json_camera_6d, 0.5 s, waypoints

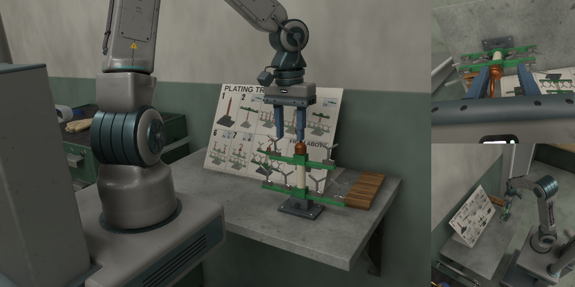R 177 -23 872, 8 95 31, -76 -15 64, 44. Base. Camera 477, -8 -95 -32
{"arm": {"position": [0.177, -0.023, 0.872], "rotation": [-0.651, 0.284, -0.704, -0.755, -0.145, 0.639], "gripper": 0.044}, "base": [0.000, 0.000, 0.000]}

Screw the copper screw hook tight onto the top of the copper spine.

{"arm": {"position": [0.168, -0.038, 0.898], "rotation": [-0.323, 0.318, -0.891, -0.943, -0.031, 0.331], "gripper": 0.044}, "base": [0.000, 0.000, -0.001]}
